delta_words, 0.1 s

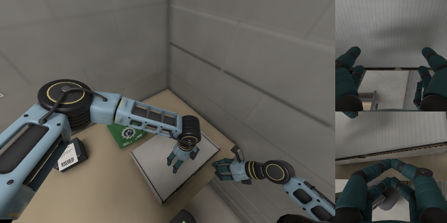R 214 596 188, -59 76 28, 74 37 57, 0, tips 18 -4 130, 19 5 130, -19 4 131, -19 -5 130. L 62 547 213, 0 100 1, 79 0 61, 99, tips 19 58 131, 19 -57 132, -19 -58 131, -19 58 131. Base. Head -3 49. Camera 677, 0 75 66, 100 0 0

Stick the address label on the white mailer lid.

R left 1 up 7 away 1 tipaway 1 tipright 1t500520488i500470479m500470478r500529480 L left 28 up 6 near 2 cw 2 tipleft 1 open 1t500500500i500499500m500501499r500500500 B500500500
